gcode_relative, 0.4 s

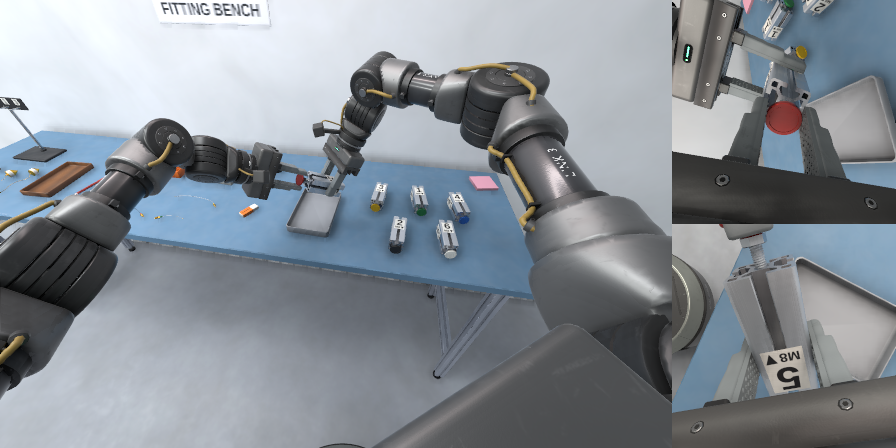R 661 -268 980, 8 44 -89, 100 2 9, 40. L 655 -192 1028, 6 -87 -50, -10 49 -87, 29. Camera 125 -36 1398, 65 -31 -69, -43 -90 0

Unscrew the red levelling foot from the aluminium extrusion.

T1 G91 G1 X0.0 Y0.0 Z0.0 A0.0 B0.0 C0.0 S0.3
T2 G91 G1 X-0.9 Y0.4 Z0.7 A9.3 B43.4 C30.4 S22.8
